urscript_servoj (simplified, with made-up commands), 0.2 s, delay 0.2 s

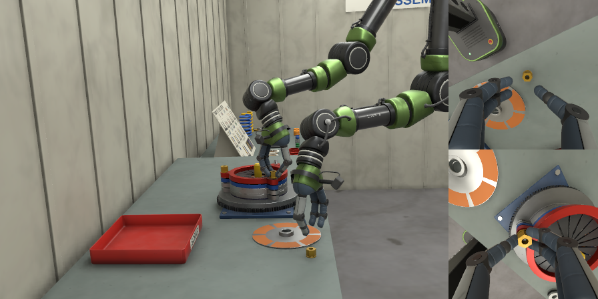R joints -31 32 49 31 -98 63, 523 98 127, 7 -4 -100, 84 -53 9, 10, tips 0 -14 144, 12 13 145, -12 13 146. L joints 26 -3 90 -22 -58 -140, 428 421 79, -4 -8 -100, 51 86 -9, 35, tips 0 27 145, 12 -25 147, -12 -25 146. Torso joints 839. Base. Camera 462 1613 519, 13 -97 -20, -99 -12 -6
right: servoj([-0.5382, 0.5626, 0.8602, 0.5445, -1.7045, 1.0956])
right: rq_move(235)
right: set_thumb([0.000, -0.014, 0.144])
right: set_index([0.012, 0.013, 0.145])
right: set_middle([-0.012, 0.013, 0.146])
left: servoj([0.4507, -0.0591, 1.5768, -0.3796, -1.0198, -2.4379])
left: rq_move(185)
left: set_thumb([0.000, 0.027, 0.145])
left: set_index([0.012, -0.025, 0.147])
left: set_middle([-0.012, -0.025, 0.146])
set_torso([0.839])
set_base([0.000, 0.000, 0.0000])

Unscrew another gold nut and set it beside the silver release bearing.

right: servoj([-0.6113, 0.7415, 0.5410, 0.0419, -1.9067, 0.0621])
right: rq_move(255)
right: set_thumb([0.000, 0.016, 0.126])
right: set_index([0.012, -0.008, 0.134])
right: set_middle([-0.012, -0.011, 0.134])
left: servoj([0.4508, -0.0560, 1.5725, -0.3793, -1.0196, -2.4380])
set_base([0.000, 0.000, -0.0001])
